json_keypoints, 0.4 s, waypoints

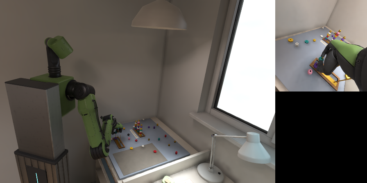R 363 -263 835, 11 12 -99, 86 -51 3, 5, tips 18 32 107, 18 60 108, 6 44 66, -10 42 59. Base. Camera -734 -671 1624, 92 21 -33, 25 -97 7
{"arm": {"points": [350.0, -277.7, 953.4, 352.6, -256.3, 834.7, 374.3, -269.3, 835.6], "thumb": [18.0, 31.8, 106.5], "index": [18.0, 60.3, 108.1], "middle": [6.3, 43.7, 66.1], "ring": [-10.0, 41.7, 58.8]}, "base": [0.0, 0.0, 0.000]}

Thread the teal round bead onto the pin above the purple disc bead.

{"arm": {"points": [349.9, -277.7, 953.5, 353.1, -256.5, 834.8, 373.9, -269.1, 835.6], "middle": [6.3, 43.7, 66.5], "ring": [-10.0, 41.8, 58.7]}, "base": [0.0, 0.0, 0.001]}
